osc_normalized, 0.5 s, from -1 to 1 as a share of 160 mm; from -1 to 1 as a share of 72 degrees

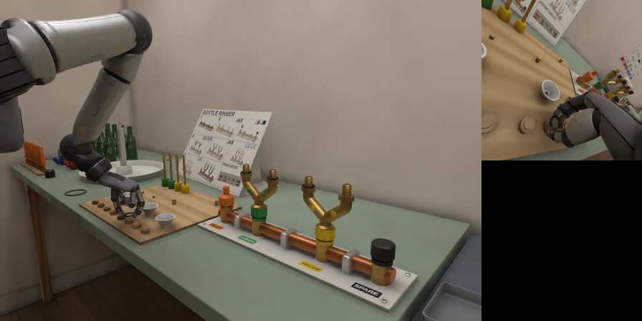R 327 -24 28, 3 -2 -100, 79 -61 3, 19, tips 13 23 105, 20 55 105, 5 54 106, -8 35 50. Base. Camera -16 -775 318, 69 70 -20, 71 -71 -1

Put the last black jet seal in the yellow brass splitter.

[0.184, -0.313, 0.333, 0.000, 0.000, 0.000, 0.91, 0.000, 0.000, 0.000, 0.000, 0.000, 0.000, 0.000, 0.000, 0.000, 0.000, 0.000, 0.000, 0.000, 0.000, 0.000]
